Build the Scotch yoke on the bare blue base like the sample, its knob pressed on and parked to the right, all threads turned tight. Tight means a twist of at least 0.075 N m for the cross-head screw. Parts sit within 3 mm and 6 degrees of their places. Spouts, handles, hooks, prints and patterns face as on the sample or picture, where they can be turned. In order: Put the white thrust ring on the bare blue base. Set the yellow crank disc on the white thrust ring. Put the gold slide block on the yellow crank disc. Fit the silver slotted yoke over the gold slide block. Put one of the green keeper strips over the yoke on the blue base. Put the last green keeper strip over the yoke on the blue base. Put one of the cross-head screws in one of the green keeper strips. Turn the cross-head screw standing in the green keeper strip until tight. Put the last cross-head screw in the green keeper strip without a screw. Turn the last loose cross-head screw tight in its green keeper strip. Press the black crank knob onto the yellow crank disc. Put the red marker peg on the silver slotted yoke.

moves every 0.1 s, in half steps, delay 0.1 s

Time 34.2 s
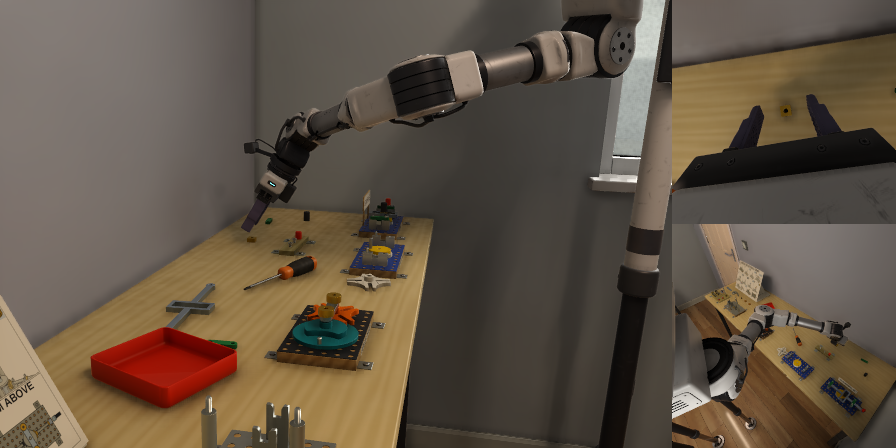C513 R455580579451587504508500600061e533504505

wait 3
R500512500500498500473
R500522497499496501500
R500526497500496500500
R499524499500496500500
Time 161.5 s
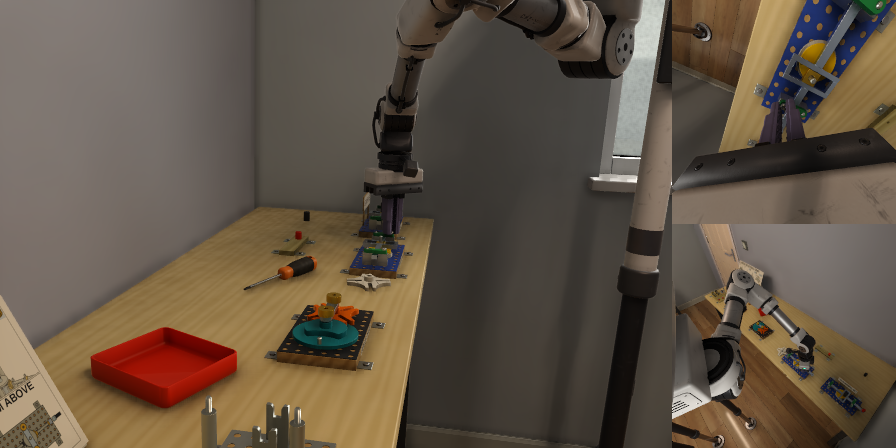C513 R530578562500600500413500451008e541463491

R501500501500500500500
R501500501500500500510
R501500501500498500507
R501500501500494500500
hold
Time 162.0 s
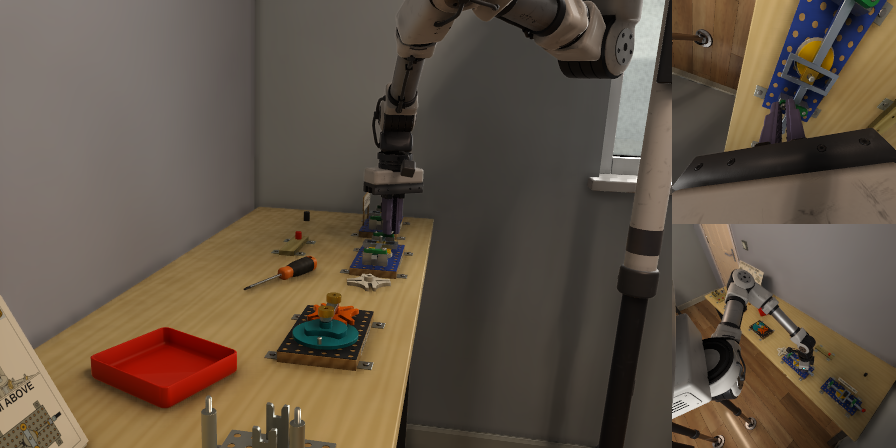C513 R530578562500600500410500456014e541463491

R500500500500494500500
R499500499500494500500
R499500499499488501500
R500500500499452501500
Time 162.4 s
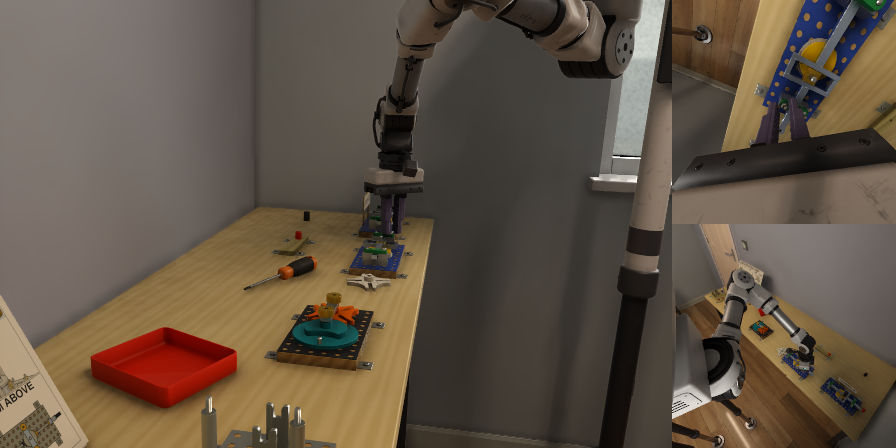C513 R530578562500600500412500453015e541463491

R501500501501410501500e507522482
R501500499501388501500
R500500500501386501500
R500500500500386500500
